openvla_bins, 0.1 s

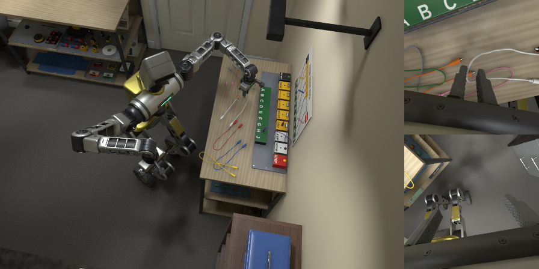R -218 156 1399, -3 49 87, -64 66 -39, 110. L 272 -258 1928, -2 50 87, -65 65 -39, 18. Base. Camera 1634, 3 -49 -87

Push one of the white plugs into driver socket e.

128 128 128 128 128 128 255 125 125 117 131 117 118 61 128 128 128
